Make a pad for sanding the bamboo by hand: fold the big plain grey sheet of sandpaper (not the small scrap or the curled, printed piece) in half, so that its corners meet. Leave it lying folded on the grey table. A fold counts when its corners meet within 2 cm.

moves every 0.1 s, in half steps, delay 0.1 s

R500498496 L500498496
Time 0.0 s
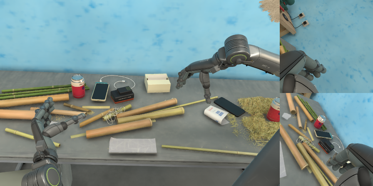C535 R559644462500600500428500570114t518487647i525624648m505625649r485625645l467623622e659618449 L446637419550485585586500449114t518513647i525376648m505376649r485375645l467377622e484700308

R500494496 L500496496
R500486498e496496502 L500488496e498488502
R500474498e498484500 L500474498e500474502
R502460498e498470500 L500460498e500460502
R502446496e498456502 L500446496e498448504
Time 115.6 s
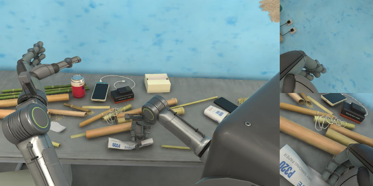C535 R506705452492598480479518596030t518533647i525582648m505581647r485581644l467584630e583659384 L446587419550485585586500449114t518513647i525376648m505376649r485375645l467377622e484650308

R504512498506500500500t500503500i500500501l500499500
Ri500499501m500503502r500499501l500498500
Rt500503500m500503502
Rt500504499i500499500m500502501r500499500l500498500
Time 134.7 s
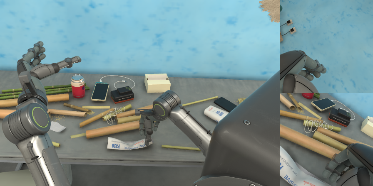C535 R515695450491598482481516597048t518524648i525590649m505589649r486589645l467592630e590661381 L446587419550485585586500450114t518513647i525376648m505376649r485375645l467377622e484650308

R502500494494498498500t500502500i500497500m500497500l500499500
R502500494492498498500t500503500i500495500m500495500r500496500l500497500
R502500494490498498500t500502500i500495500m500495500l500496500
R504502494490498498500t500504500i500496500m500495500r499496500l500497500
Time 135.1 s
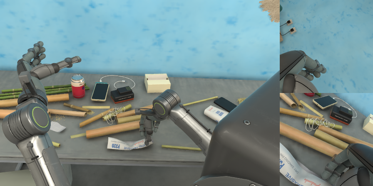C535 R516695450492597478480520596038t518528648i525584649m505584649r486584645l467587630e590660383 L446587419550485585586500450114t518513647i525376648m505376649r485375645l467377622e484650308

R502506498492498500500t500502500i500499500m500499500l500496500
R500512500492498500500t500506499i500497500m500498500r500495500l500494500
R500520504492500500500t500499500i500501500r500499500l500498500
R500526506492500498500t500503500i500498500m500498500r500497500l500496500
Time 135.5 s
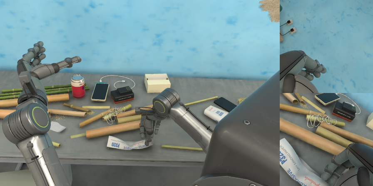C535 R516697449493596474479524595032t518532648i525582649m505582649r485580645l467583630e591660386 L446587419550485585586500450114t518513647i525376648m505376649r485375645l467377622e484650308

R500532508492500498500t500498500r500502500l500502500
R500534508492500498500i500499500
R500532506
R500528504494500500500m500501500
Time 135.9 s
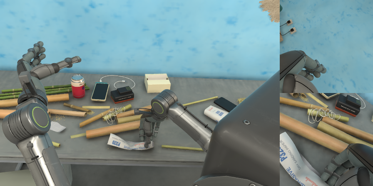C535 R516703451494595469480529594034t518530648i525582649m505581649r485582645l467584630e590659388 L446588419550485585586500450114t518513647i525376648m505376649r485375645l467377622e484650308

R500522502496500500500
R500516500496500500500
R500512498
hold
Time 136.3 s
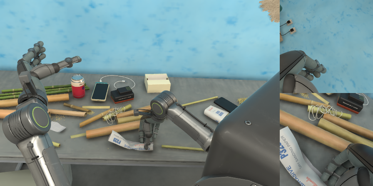C535 R515704452494595468480530593032t518529648i525580649m505579648r485581644l467584630e590658390 L446587419550485585586500449114t518513647i525376648m505376649r485375645l467377622e484650308

Rt500501501m500504502
Ri500502501m500505502
Ri500503501r500503501
Rm499507503
Ri500504502r500504501
